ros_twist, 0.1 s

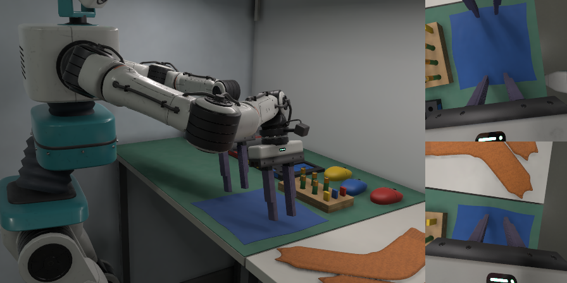R 448 -390 36, 2 -26 -97, -100 -8 0, 43. L 431 -197 37, 2 -26 -97, -100 -9 0, 43. Base. Camera -119 -1154 474, 43 86 -27, 90 -44 2

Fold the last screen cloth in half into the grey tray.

right_twist: {linear: {x: -0.003, y: -0.006, z: -0.047}, angular: {x: 0.00, y: 0.00, z: 0.00}}
right_gripper: {position: 0.043}
left_twist: {linear: {x: 0.005, y: -0.002, z: -0.052}, angular: {x: 0.00, y: 0.00, z: 0.00}}
left_gripper: {position: 0.043}
cmd_vel: {linear: {x: 0.000, y: 0.000}, angular: {z: 0.00}}
